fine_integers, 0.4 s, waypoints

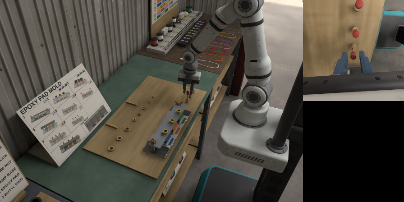R 396 -54 91, -1 0 -100, -99 -13 1, 26. Base. Camera 96 1122 986, 31 -71 -63, -92 -40 0
39645,-5439,9122,23618,-20668,-88,2621,0,0,0

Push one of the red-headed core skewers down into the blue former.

39643,-5443,8516,23622,-20672,-74,2621,5,2,0
